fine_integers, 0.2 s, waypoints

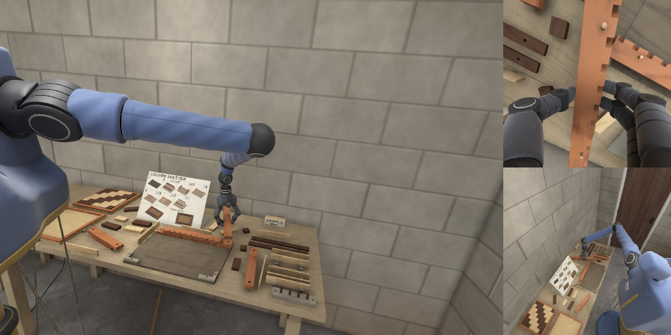R 508 -752 108, 1 -10 -99, -4 99 -10, 34, tips 0 -26 174, 15 31 178, -15 29 178. Base. Camera -637 -641 790, 94 -18 -29, -16 -98 9
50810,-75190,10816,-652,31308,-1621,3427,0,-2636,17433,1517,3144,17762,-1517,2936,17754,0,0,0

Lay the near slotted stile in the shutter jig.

47458,-73285,10953,1945,31441,-1479,1938,0,-194,16463,1517,872,17114,-1517,845,17086,-3,1,1
